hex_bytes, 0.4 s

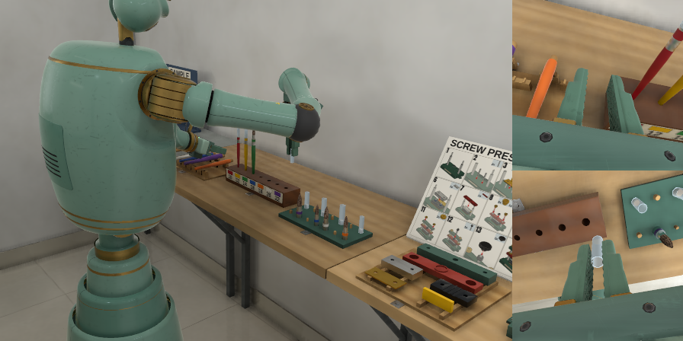R 116 471 1533, 1 100 0, 62 0 -78, 11. L -121 541 1769, 73 37 58, 62 0 -78, 22. Base. Camera 647, 0 33 94, 100 -1 0

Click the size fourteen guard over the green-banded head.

7F130A545800800800FFF800800800800800800CD5800800800
